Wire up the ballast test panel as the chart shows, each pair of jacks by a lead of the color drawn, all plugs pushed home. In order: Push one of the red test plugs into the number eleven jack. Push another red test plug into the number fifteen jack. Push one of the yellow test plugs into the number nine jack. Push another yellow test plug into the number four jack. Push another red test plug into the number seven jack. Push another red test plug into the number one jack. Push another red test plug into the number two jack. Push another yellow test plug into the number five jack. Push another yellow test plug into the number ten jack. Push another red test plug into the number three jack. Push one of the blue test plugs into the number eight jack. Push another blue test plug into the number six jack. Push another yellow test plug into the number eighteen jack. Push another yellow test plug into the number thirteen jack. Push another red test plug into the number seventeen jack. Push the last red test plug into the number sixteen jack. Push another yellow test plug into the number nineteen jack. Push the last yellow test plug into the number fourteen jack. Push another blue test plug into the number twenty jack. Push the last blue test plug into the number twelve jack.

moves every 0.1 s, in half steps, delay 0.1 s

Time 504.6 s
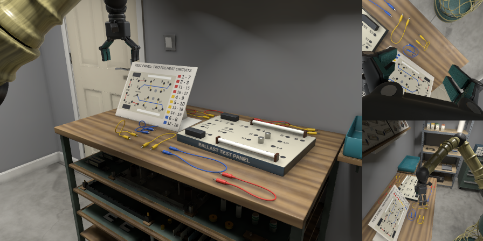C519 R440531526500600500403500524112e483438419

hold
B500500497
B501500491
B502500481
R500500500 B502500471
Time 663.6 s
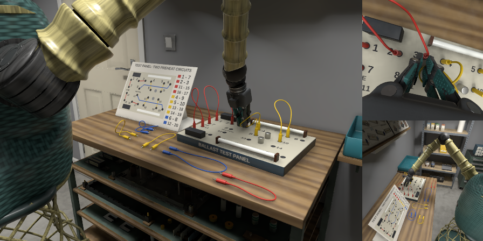C519 R563592515525593527573500431011e526446426

R498524499
R498524499
R498526499
R498524499
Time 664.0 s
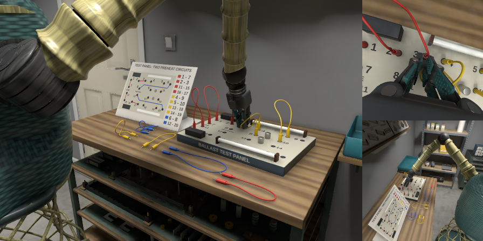C519 R563593515525593527573500431011e526446428

hold
hold
R498514499
R498512499495498504515
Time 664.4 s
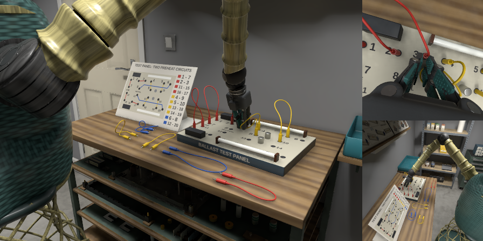C519 R563594515525593527573500431011e526446428

hold
hold
hold
R498506499
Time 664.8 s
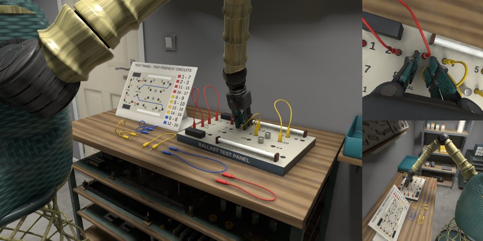C519 R562594515524594525573500432025e528448426

R497498498
R494486494499500502500
R490464489497500505500
R487446484494500506500
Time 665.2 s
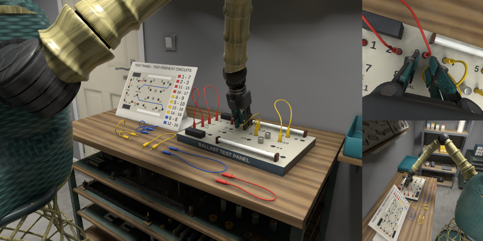C519 R562593515523594525573500432026e528448424

R488432482494500506500
R488426482493500507500
R489424483492500509500
R490424482492500509500e497482450
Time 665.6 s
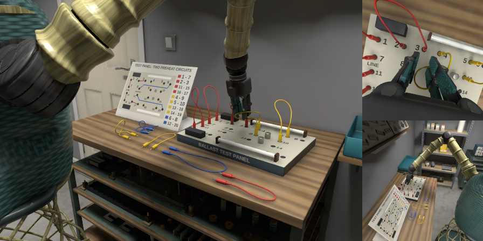C519 R559580511519596520573500432026e530444411

R493424481491500506500e492480454
R492424483491500506500e493484457
R495428482492500509500e493486460
R497432483493500507500e493486467
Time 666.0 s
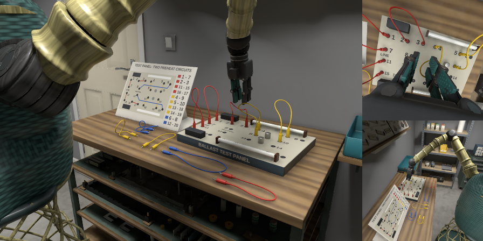C519 R558563507513598515573500432026e528440400

R497444486494502506500
R497454491495502504500
R496470495496500502500
R498480496496500502500
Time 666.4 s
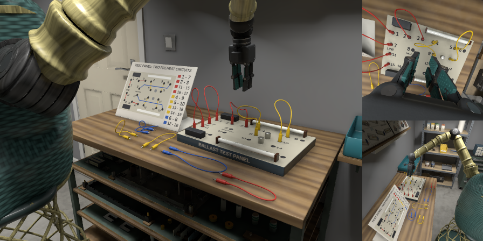C519 R557551504509599511573501431026e527437394

hold
hold
hold
hold
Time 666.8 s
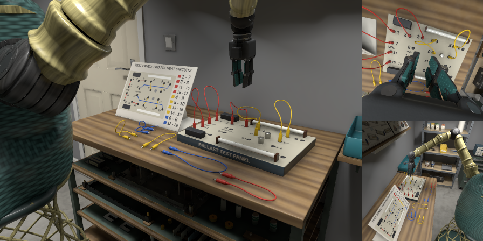C519 R557548503508599509573501431026e527437393

hold
R491500496497486498500
R481502490493470496500
R472504484488452492500
R464504481482436491500
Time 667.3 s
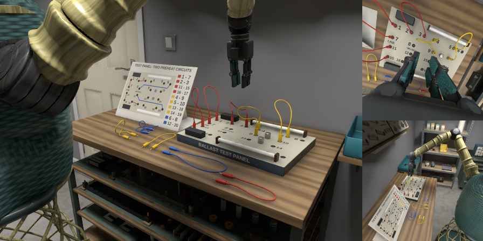C519 R554549502509599507582497443026e527437393

R463504483479426488500
R465504484474424488500e493492514
R467502485470426487500
R463502487468426486500
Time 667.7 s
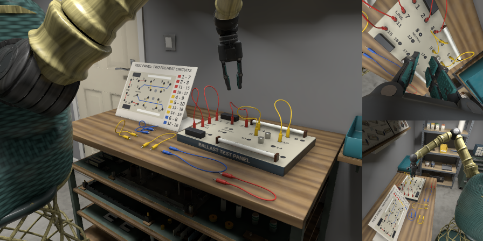C519 R547550498517599497599483497026e527437393

R461502491467426485500
R462502492464426486500
R461502494464428486500
R458504494464428486500
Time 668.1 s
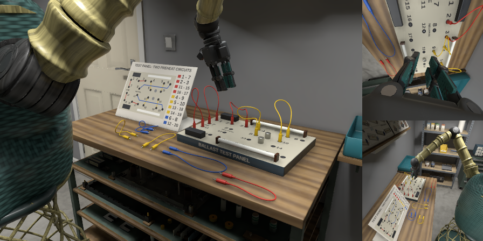C519 R539550495532594486581480555026e523433400

R458502494464428486500
R457504496464428489500
R454506496466426490500
R453510495466426490500
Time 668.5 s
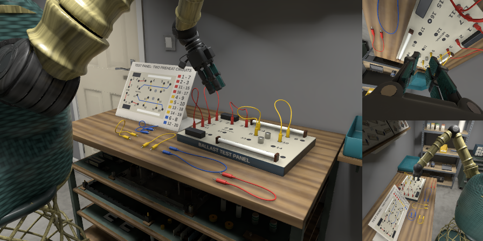C519 R530551494549586485538494592026e517429408

R453512495468426491500
R453514495471426493500
R453518495474424495500
R452520493476424496500
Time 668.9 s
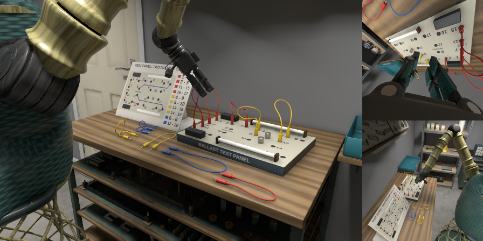C519 R519554493560580498482516597026e513426411

R452522493478424500500
R452526493482422502500
R456528490484422506500
R458530487487422508500
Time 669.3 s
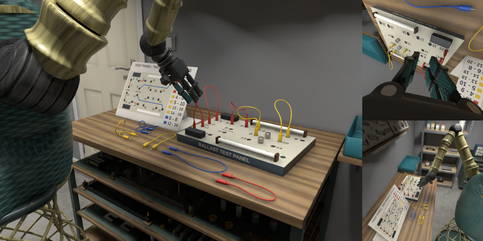C519 R509559492555581520432530567026e514426406

R458530487490422512500e541530419
R458532487493420514500e542536415
R459532485496420517500e537534414
R462530485498424518500e523524429
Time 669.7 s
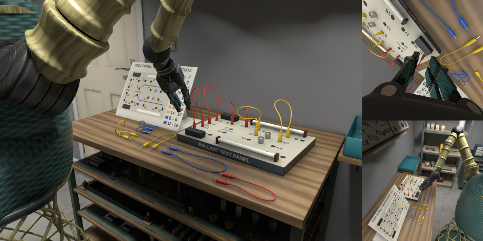C519 R500566489529587540404526514026e521431391

R472522489501440517500e505508456
R480516494500458514500e492492483
R486512496501466513500e478476507
R487512494501468513500e461458530
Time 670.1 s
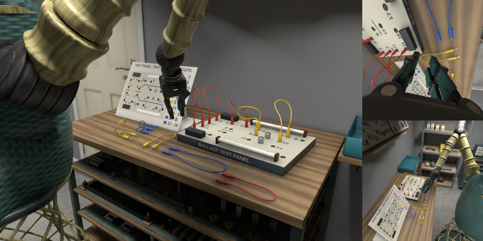C519 R494571487501588547405515473026e524434382

R486512496501470510500e443444558
R490510501501480506500e418432588
R496508502502488504500e399428610
R498504499501490503500e393436612
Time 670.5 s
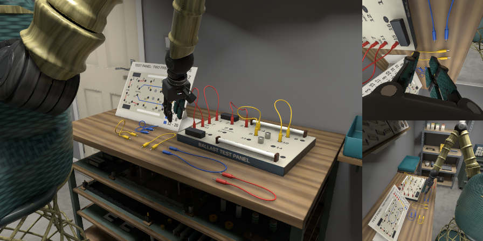C519 R492573486487587547411510456026e512422393

R498502496501490503500
R498504496501492503500e462484547
R501506496501492503500e476492537
R498506499501490503500e487498527
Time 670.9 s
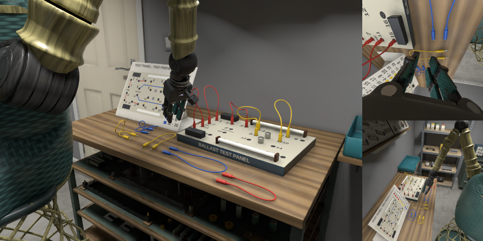C519 R492574485482586547414509450026e496414410

R494504501501490503500
R498504499501492503500
R499506497499492504500
R497506498499490504500
